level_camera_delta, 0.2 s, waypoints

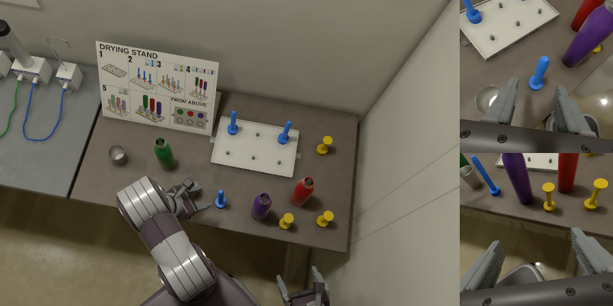R 216 1204 98, -17 67 72, 97 0 23, 94. L -62 1229 337, 59 73 35, 50 1 -86, 50. Base. Camera 2193, 2 93 37, 100 -2 0

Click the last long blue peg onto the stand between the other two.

R500500501500500500500 L506509497499503501500 B500500500
